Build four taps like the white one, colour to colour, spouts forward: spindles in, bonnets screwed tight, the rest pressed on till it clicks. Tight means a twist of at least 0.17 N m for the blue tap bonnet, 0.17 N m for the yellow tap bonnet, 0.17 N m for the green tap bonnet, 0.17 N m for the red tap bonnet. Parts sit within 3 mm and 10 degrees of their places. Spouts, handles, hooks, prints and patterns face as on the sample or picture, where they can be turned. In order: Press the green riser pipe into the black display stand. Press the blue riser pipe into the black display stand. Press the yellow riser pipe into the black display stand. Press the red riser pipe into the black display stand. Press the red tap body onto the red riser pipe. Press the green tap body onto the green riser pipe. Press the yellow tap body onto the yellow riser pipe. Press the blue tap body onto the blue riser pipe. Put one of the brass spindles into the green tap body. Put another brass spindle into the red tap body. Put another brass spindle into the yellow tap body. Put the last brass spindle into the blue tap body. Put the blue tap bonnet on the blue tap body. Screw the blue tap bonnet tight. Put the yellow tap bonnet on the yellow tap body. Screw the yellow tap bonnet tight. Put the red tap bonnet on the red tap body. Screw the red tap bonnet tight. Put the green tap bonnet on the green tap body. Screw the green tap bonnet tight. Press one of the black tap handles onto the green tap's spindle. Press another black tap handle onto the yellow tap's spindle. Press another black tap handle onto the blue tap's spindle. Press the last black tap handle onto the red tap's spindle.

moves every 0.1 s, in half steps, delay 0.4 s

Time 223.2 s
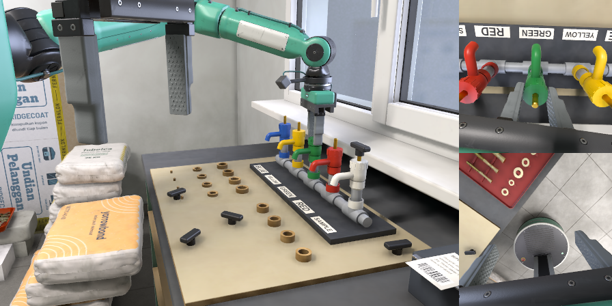C517 R480519331500600499459499409110e415474264 L549564485500600500497500600032e465483518

hold
L498500500502500500510
hold
hold
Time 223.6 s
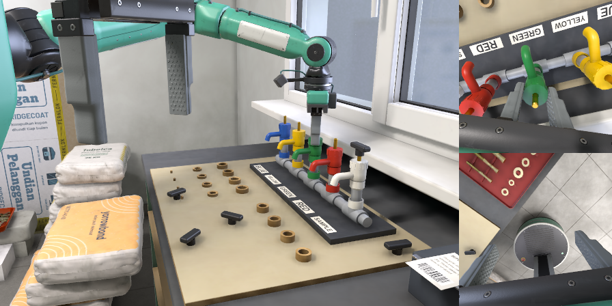C517 R480519331500600499459499409110e415474264 L549564485499600500517500599032e466483518

hold
L496496498500490498500
L496496498500450498500
L496496500500408500500
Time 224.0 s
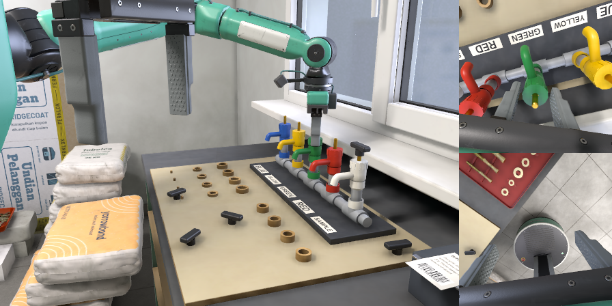C517 R480519331500600499459499409110e415474264 L549564485499600500518500598042e466483518

L496496500500388500500
L498496500500386500500
L498496498500386498500
L496496498502384498500
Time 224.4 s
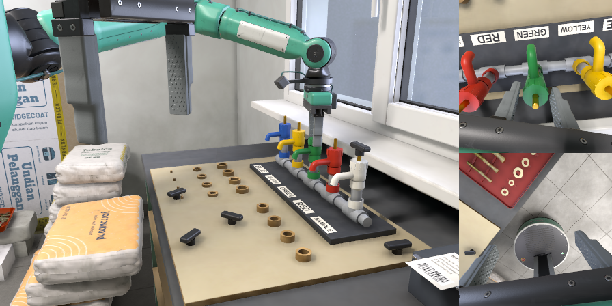C517 R480518331500600499459499409110e415474264 L549564485500600500491500600042e466483518

L496496500500384500500
L498496500500384500500e507498493
L498498500500384500500
L496498500500386500500
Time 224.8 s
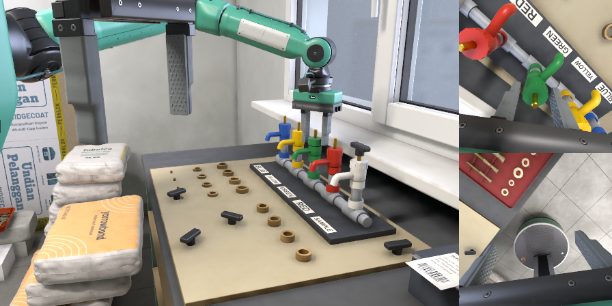C517 R480519331500600499459499409110e415474264 L549564485500600500418500557042e466481517

L496496500500386500500
L496496498500384500500
L498496500502384500500
L498496500502386500500
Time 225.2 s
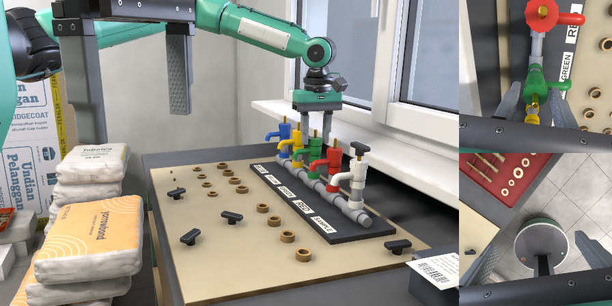C517 R480519331500600499459499409110e415474264 L549564485500600500404500473042e466479516

L496496500500386498500
L496496500500384498500
L496496500500384500500
L498496500500384500500e510478479
